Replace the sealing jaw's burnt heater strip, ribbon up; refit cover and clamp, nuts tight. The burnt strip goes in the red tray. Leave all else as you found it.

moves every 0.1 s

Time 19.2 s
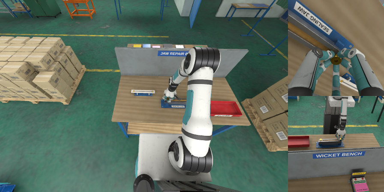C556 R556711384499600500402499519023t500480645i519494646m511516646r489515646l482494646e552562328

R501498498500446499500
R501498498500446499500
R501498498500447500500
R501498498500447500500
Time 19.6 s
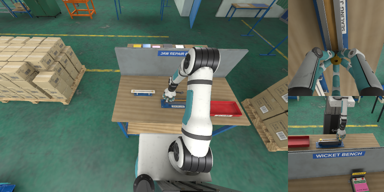C556 R556711383500600500417500444023t500480645i519494646m511516646r490515646l482494646e552562328

R501498499500446500500
R501498499500453500500
R502498499500473500500
Rt500513493m491481488r510483488l517510489
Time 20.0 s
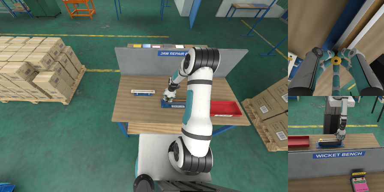C556 R556711384500600500465500406023t500480645i519494646m511516646r490515646l482494646e552563329

Ri481505489m492482489r510483489
R501498499501500500500t500514493i480506488m491481488r511482488
hold
Rt500513493r510483488
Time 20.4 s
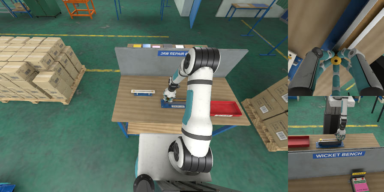C556 R556711383500600500467501406023t500480646i519494646m511516646r489515646l482494646e552562329

Rt500510495i485504492m495485492r507487492l512508492
Rt500509495i486504492m495486492l512508493
R502498499
R502497499
Rt500511495i484505491m493484491r508486491l514508491
Rt500513493i482505489m492483489r509484489l516509489
Rt500514493i480506488m491481488r511482488l518509488
R501499499
Rt500514492m491481487
hold
hold
hold
R501499499
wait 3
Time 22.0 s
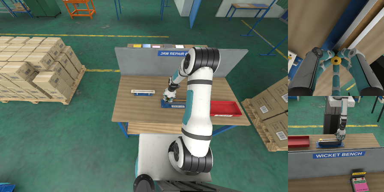C556 R556711384500600501466501406023t500480646i519494646m512516645r489515646l482494646e552562329

R501498499500501500500t500509495i487504493m494488493r506489493l511506493
R502497499t500501499i498501499m499498499r501498499l502501499
R502497499500503501500t500499500i501500500m500501500r500501500l499500500
R502498499500508501500
